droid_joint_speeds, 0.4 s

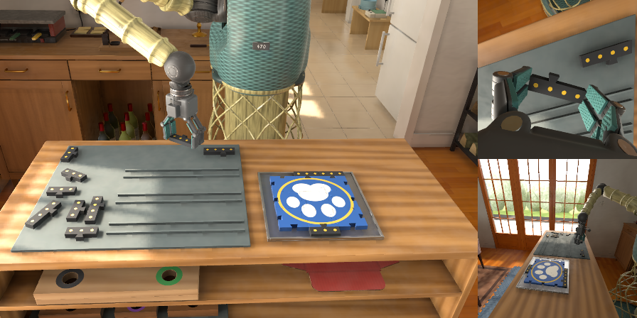R joints 123 51 40 131 -88 -60 99, 547 -234 76, 0 0 -100, 48 88 0, 94. Torso joints 683. Base. Camera 1680 -42 725, -85 -1 -53, -3 100 2

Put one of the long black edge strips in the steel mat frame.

[-0.15, -0.37, 0.20, -0.24, 0.16, 0.06, -0.10, 0.24, 0.002, 0.000, 0.000, 0.002]
